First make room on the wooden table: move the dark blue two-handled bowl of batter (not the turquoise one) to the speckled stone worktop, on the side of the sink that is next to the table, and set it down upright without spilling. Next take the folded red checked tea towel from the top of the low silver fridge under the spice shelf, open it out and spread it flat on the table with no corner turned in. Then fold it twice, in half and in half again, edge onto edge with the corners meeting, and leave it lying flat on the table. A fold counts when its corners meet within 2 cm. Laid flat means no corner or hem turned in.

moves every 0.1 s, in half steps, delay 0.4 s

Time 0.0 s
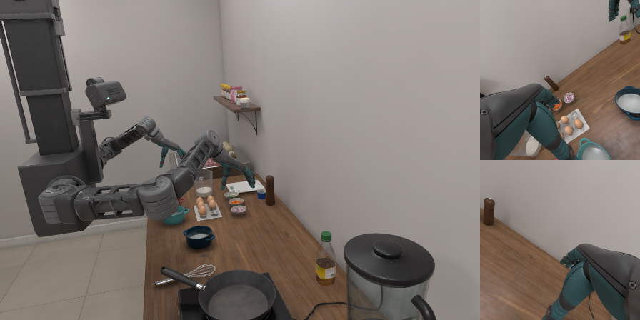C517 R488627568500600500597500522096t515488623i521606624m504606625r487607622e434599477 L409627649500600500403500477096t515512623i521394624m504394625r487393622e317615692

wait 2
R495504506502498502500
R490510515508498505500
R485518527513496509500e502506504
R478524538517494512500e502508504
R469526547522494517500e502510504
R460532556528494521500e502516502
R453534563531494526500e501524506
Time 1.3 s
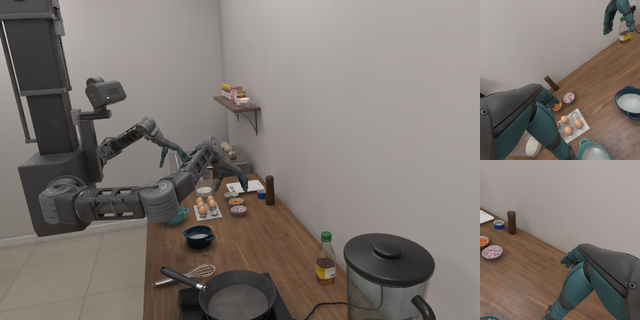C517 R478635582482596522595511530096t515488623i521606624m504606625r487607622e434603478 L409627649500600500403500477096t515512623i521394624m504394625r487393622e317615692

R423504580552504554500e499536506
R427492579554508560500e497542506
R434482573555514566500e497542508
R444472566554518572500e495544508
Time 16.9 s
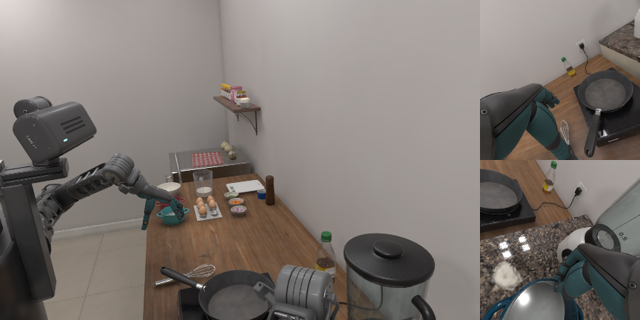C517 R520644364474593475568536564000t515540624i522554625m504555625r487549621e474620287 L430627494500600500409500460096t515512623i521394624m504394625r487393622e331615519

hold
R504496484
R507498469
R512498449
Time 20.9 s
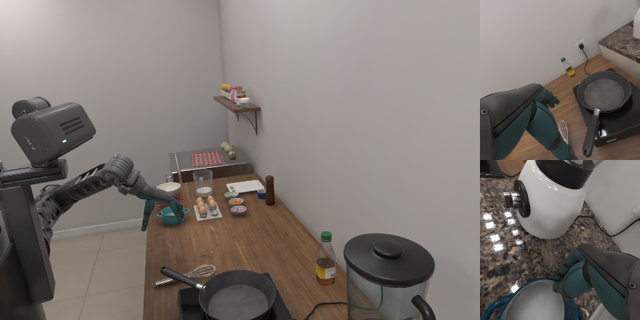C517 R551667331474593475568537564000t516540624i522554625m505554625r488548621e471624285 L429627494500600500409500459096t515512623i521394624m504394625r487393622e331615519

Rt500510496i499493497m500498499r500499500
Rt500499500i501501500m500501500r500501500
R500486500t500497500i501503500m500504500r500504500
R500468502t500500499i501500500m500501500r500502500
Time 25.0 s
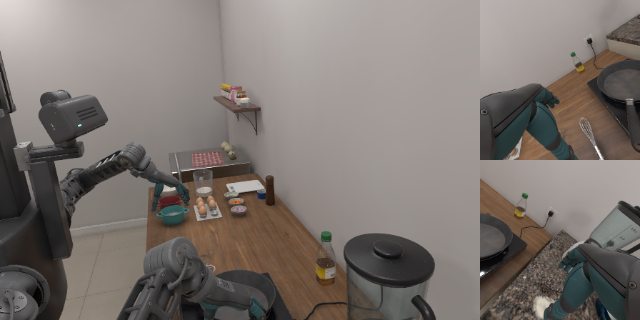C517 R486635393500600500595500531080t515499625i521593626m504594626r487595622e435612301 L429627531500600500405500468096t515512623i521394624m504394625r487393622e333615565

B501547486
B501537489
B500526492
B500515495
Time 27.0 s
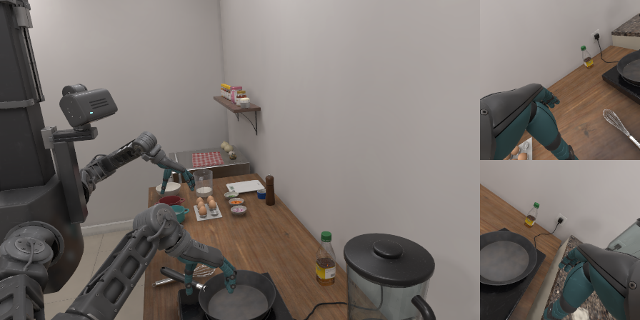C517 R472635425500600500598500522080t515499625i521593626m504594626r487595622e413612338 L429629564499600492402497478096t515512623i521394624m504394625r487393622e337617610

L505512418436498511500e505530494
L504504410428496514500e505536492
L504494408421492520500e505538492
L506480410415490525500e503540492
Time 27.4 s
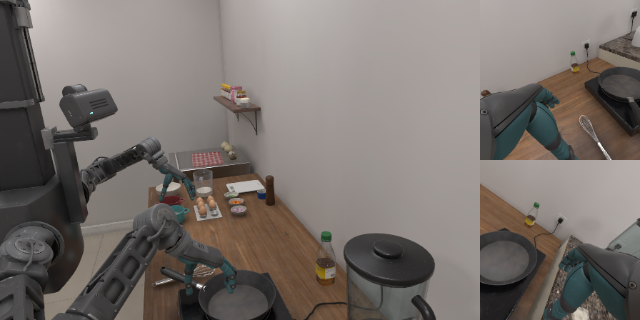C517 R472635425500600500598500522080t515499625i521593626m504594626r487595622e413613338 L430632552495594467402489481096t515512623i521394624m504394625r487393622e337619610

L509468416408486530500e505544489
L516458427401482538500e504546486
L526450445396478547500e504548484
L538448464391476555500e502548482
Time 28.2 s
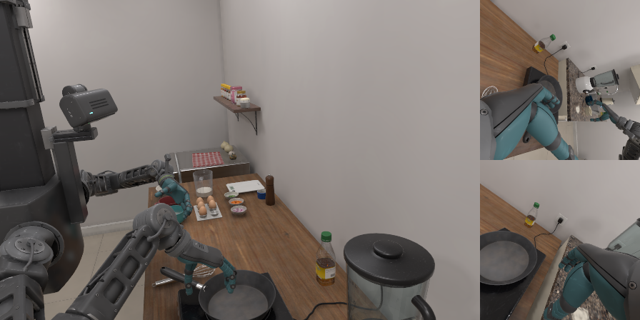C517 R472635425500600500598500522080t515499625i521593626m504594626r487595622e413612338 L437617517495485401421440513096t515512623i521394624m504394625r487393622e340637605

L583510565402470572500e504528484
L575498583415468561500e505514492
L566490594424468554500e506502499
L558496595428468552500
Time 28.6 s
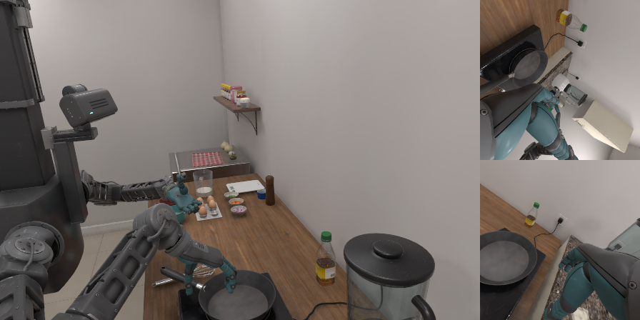C517 R472635425500600500598500522080t515499625i521593626m504594626r487595622e413612338 L453612524539428443450432553096t515512623i521394624m504394625r487393622e341646601

L551514588430470555500
L542534579431474557500e508498503
L531550568433476559500e508500501
L518560552435480561500e508502499
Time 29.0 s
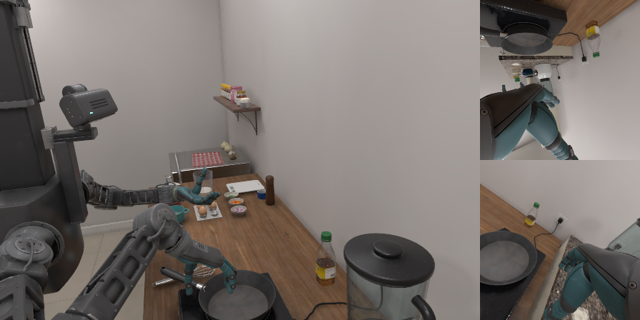C517 R472635425500600500598500522080t515499625i521593626m504594626r487595622e413612338 L467612541571430492460450576096t515512623i521394624m504394625r487393622e341648600

L506568537439482562500e508500501
L494574521443486562500e508498501
L481574508445488562500e508498503
L469572493449492563500e508498501
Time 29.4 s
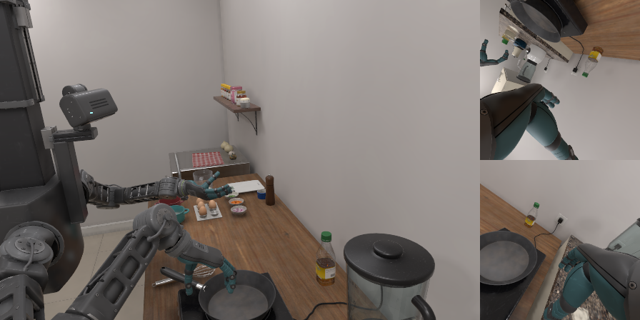C517 R472635425500600500598500522080t515499625i521593626m504594626r487595622e413612338 L476623560591477536459477589096t515512623i521394624m504394625r487393622e344648600

L458568481453494563500e508498501
L449558472457498562500e508496501
L443548466461500560500e510498503
L438538463466504557500e508498503
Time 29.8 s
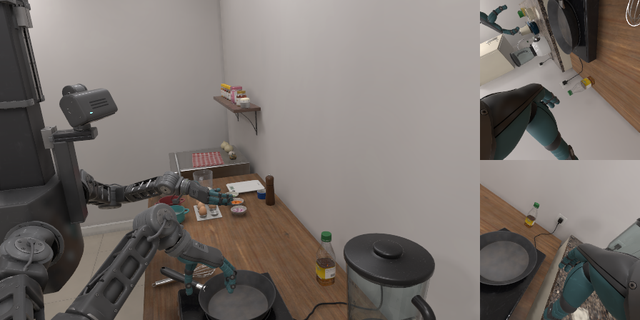C517 R472635425500600500598500522080t515499625i521593626m504594626r487595622e413613338 L473640562585533542458495590096t515512623i521394624m504394625r487393622e345647600

L432530462468506553500e506498501
L430520462472508551500e506498501
L431514464477510548500e508498501
L433506469479510544500e508498501
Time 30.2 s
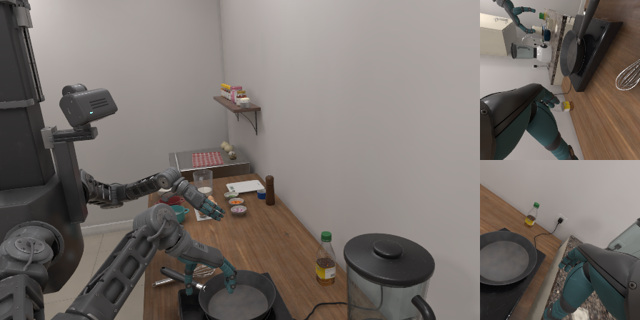C517 R472635425500600500598500522080t515499625i521593626m504594626r487595622e413612338 L460652555562574526458503591096t515512623i521394624m504394625r487393622e347647601

L437500473484510540500e506498503
L440496477486510535500e506498501
L446494480489510531500e504500500
L453492485489510527500e504500500
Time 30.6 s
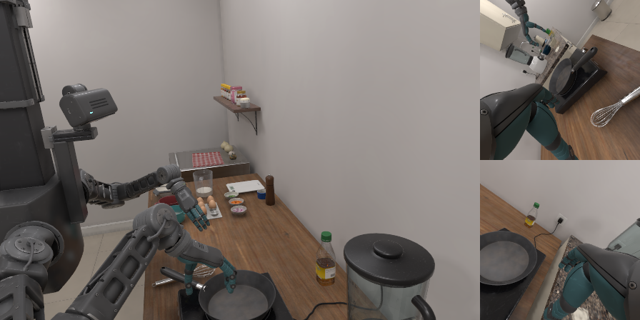C517 R472635425500600500598500522080t515499625i521593626m504594626r487595622e413612338 L445656547534594508462506592096t515512623i521394624m504394625r487393622e347646601

L461490488492510521500e504500500
L469492493494508517500e504500500
L475494493496506514500e502500500
L484496496497504510500
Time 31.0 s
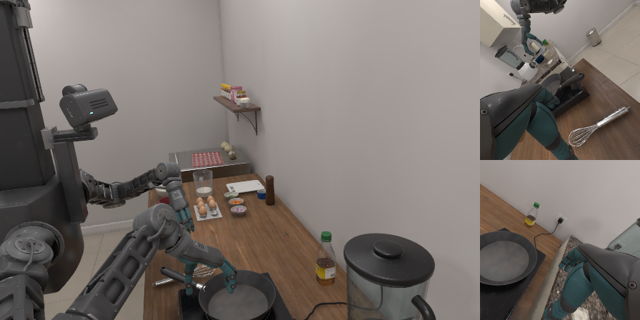C517 R472635425500600500598500522080t515499625i521593626m504594626r487595622e413612338 L433655542513599497467507594096t515512623i521394624m504394625r487393622e348646601

L492498497
L498500500
hold
hold
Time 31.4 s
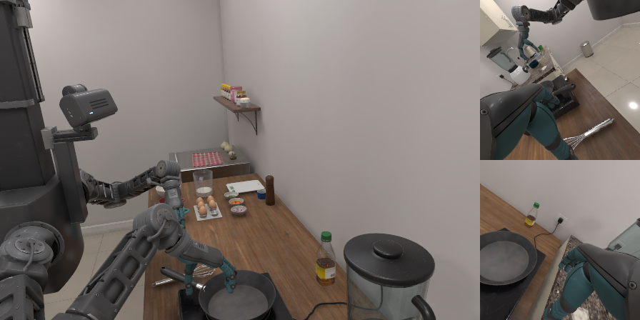C517 R472635425500600500598500522080t515499625i521593626m504594626r487595622e413612338 L427654540503600494471507595096t515512623i521394624m504394625r487393622e349646601

L501516494t500497501i500503501m500503500r500504500
L499534488t500493502i500504501m500502500r500506500
L498556480t500496501m500504500r500504500
L499572476t500491500i500511500m500511500r500509500
L499582474t500489500i500512500m500512500r500512500
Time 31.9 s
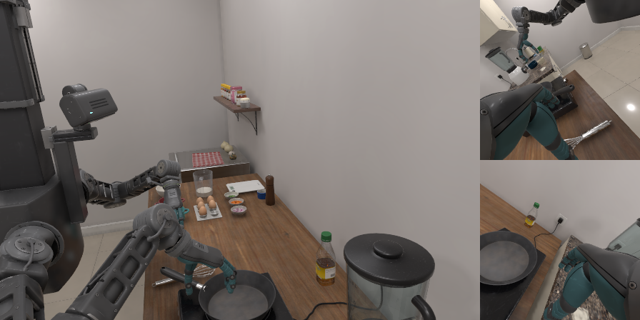C517 R472635425500600500598500522080t515499625i521593626m504594626r487595622e413612338 L427654540502600493471507595096t515512623i521394624m504394625r487393622e349646601

L499582472t500489500i500511500m500512500r500512500
L499580472t500489500i500510500m500512500r500512500
L499574474t500493500i500504500m500502500r500505500
L500558480t501482499i500511500m500505500r500505500
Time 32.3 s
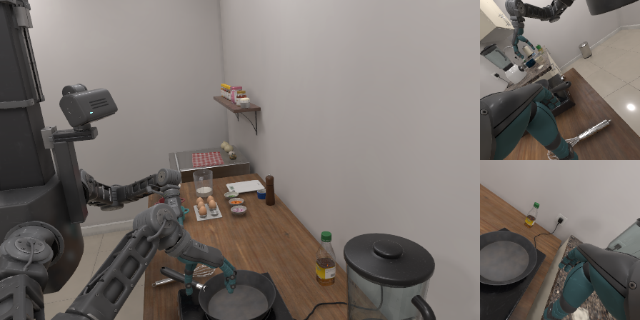C517 R472635425500600500598500522080t515499625i521593626m504594626r487595622e413612338 L427664537502600493471507595090t515505625i521401626m504400625r488400622e346649599

L499538488t500497500i500505500m500505500r500505500
L501518494t499498500i500504500m500505500
L500506498t499502500i500501500m500501500
Lt500501500i500500499m500503500
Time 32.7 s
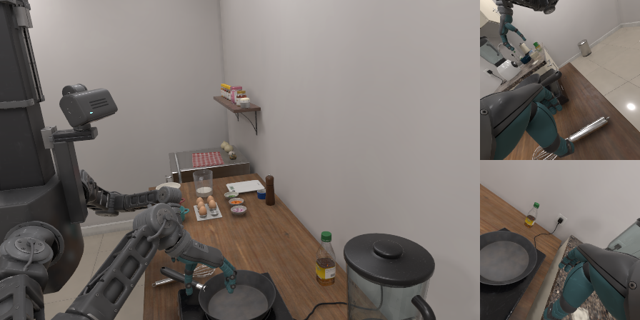C517 R472635425500600500598500522080t515499625i521593626m504594626r487595622e413612338 L426682531502600493471507595061t515490625i521415626m504413625r488415622e343655595

Li500499500
L500502500t500499500i500501500m500504500r500502500
L498516498t500494499i500504500m500500499
L496532496t500496500m500504500r500504500
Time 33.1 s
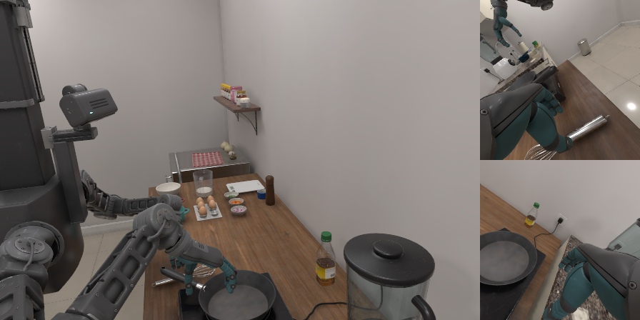C517 R472635425500600500598500522080t515499625i521593626m504594626r487595622e413612338 L427686530502600493471507595051t515485625i521421626m504418625r488420622e342656594

L495548493t500490499i500505500m500504500
L495558493t500498500i500503500r500504500
L496554496t500495500i500503500
L498542498t501488498i500508499m500504499r500502500
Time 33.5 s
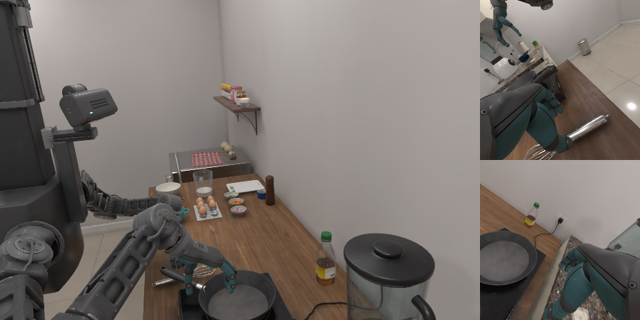C517 R472635425500600500598500522080t515499625i521593626m504594626r487595622e413612338 L426688529502600494471507595045t515482624i521423625m504421625r488422622e342657593

L500532500t500499500i500502500m500501500e491514487
L500528498t499505500i500498500m500502500r500501500e493512489
L500518498t499508501
L500506500
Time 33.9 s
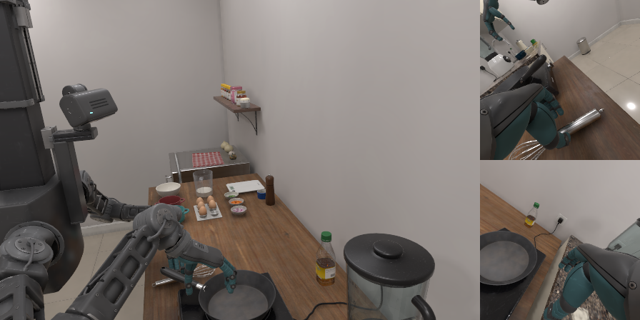C517 R472635425500600500598500522080t515499625i521593626m504594626r487595622e413612338 L425699528502600494471507595035t515477624i521428625m504425625r488426622e339659591

hold
Lt500495500i500505500m500505500r500506500
Lt500489500i500511500m500511500r500512500
Li500511500r500507500
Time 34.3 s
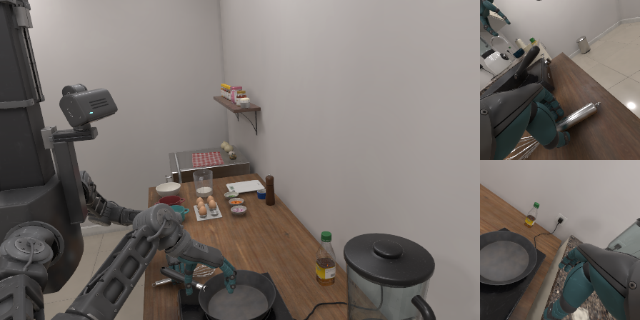C517 R472635425500600500598500522080t515499625i521593626m504594626r487595622e413612338 L425704528502600493471507595035t515477624i521428625m504428625r488427622e339661590

Lt501492498i500503499m500501499r500504500
Lt502480493i500509497m500504498r500503500
Lt504469487i499516494m500508497
Lt503470486i499519493m500511496r500506498
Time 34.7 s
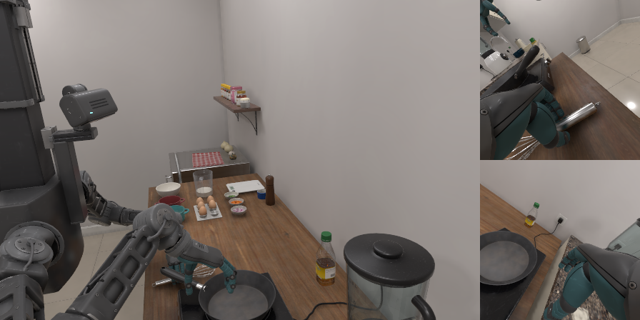C517 R472635425500600500598500522080t515499625i521593626m504594626r487595622e413612338 L425703528502600494471507595022t515472624i521435625m504435625r488435622e339661590

Lt503471487i499520492m500511496r501507497
Lt503471487i500521492
Lt502471487m501510496
Lt501472488i499519493m501509497r500503499
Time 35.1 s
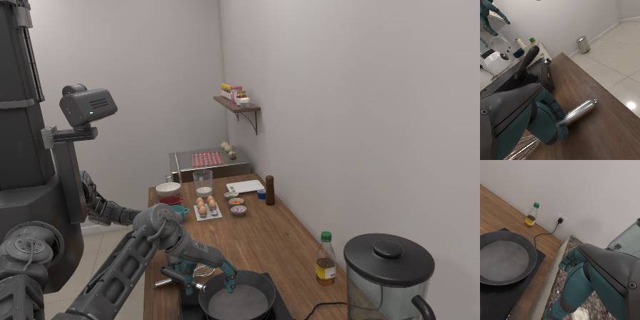C517 R472635425500600500598500522080t515499625i521593626m504594626r487595622e413612338 L425703528502600494471507595014t516466623i521436625m504437625r487437622e339661590

L500498500t500475489i498516494m501507497r500502500
L502488496500502500500t499477491i498515495m500506498
L503478490500504500500t499480492i500514495
L504482482500510498500t499481493i500513496
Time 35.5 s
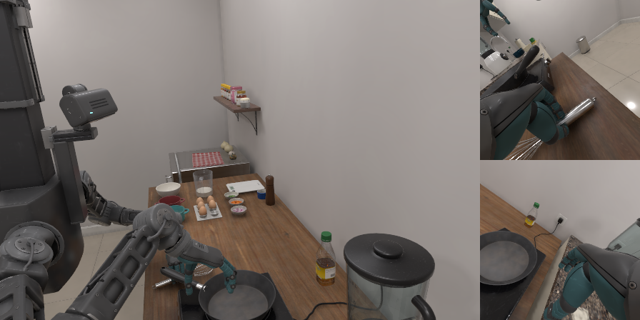C517 R472635425500600500598500522080t515499625i521593626m504594626r487595622e413612338 L425704528502600494471507595014t517466623i522437625m504438624r488440621e339661590

L505492476500514498500t498482494m501505498
L507498475500516500500t498483494i499512496
L507500475500516500500
L506504481500514500500i500510497
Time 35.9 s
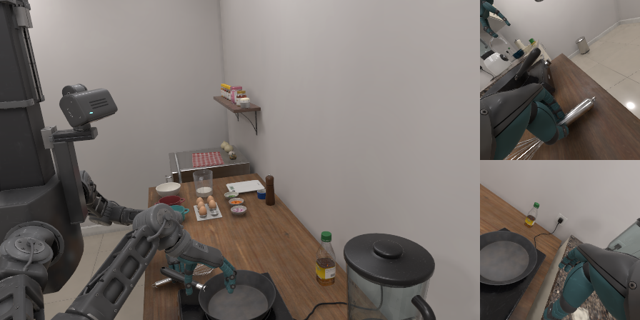C517 R472635425500600500598500522080t515499625i521593626m504594626r487595622e413612338 L426701527502600494473507596014t516467623i521437625m504438625r488439622e341661590

L504508484500510500500
L501514490t499480493i500511496r500503499
L501514494
L500510498
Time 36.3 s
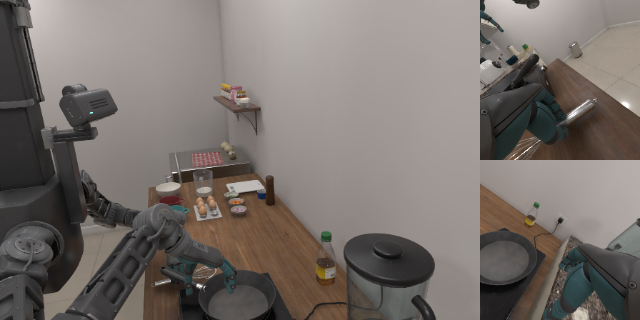C517 R472635425500600500598500522080t515499625i521593626m504594626r487595622e413612338 L427700522502600493484507598015t515468624i520438625m505438625r488439622e346664587

L500504500
hold
hold
L500502502
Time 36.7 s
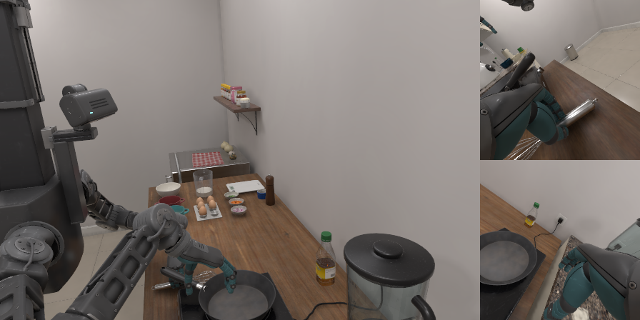C517 R472635425500600500598500522080t515499625i521593626m504594626r487595622e413612338 L427703520501600493487507599015t515468624i521438625m505438625r488439622e347665586

L500504502500498500500t499485495i499508497m500504498
Lt500495498i500503499m500501499r500501500
L500502502500498500500t500501500i500499500m500499500r500499500
Lt500503500i500497500m500497500r500497500
Lt500505500i500495500m500495500r500495500
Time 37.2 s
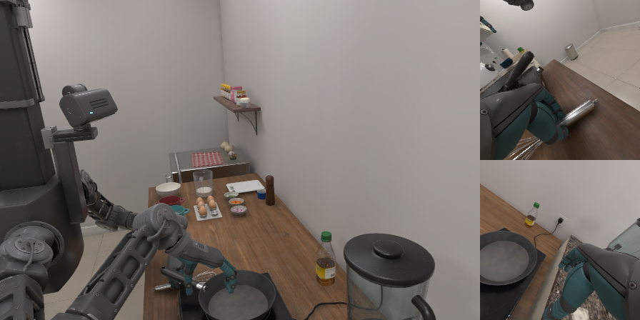C517 R472635425500600500598500522080t515499625i521593626m504594626r487595622e413612338 L427704520502600493487507599015t515468624i521438625m505438625r488439622e347665586

Lt500509500i500491500m500492500r500489500
Li500494501r500492500
Lt500504501i500497501
hold
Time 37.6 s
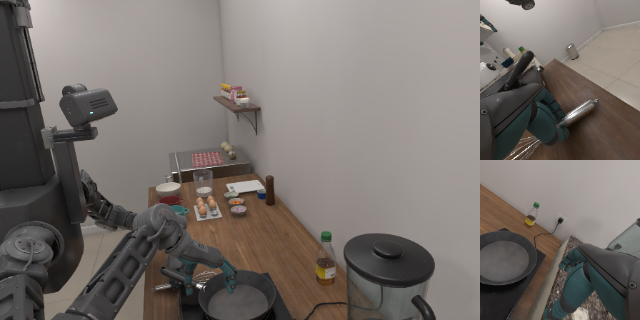C517 R472635425500600500598500522080t515499625i521593626m504594626r487595622e413612338 L427704520502600493486507599022t515471624i521434625m505435625r488436622e347665586

hold
L500482500t500501500i500499500m500499501r500499500
L500460502t500503500i500497500m500497501r500497500
L501438506500498500500
L505426511500494500500t500504500i500496500m500496500r500496500
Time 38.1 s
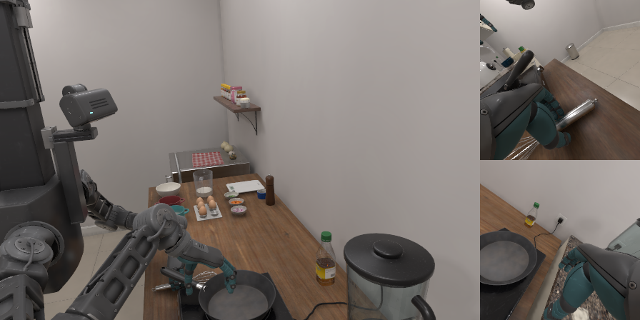C517 R472635425500600500598500522080t515499625i521593626m504594626r487595622e413612338 L427704520502600493486507599035t515478625i521428626m504428625r488428622e347665586

L512418521502484502500
L521414532502474502500t500504500i500496500m500496500r500496500
L528414541502466502500t500504500r500496500e508478519
L529418543504462500500t500504500i500496500m500496500r500496500e510480517
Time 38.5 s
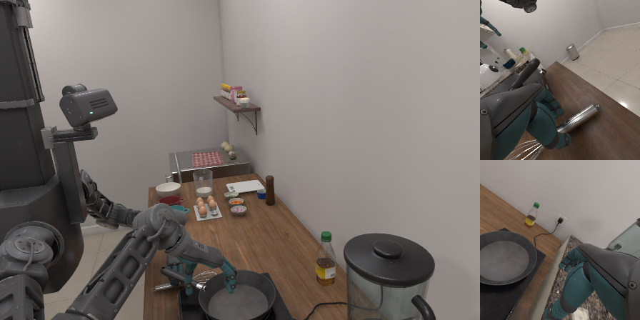C517 R472635425500600500598500522080t515499625i521593626m504594626r487595622e413612338 L428695521502600493485507599040t515480625i521426626m504426626r488425622e348662589

L530424539504462500500t500504500r500497500
L528432535504462500500t500504500i500496500m500496500r500496500
L529440527502462502500
L530448521502460502500t500503500i500497500m500497500r500497500
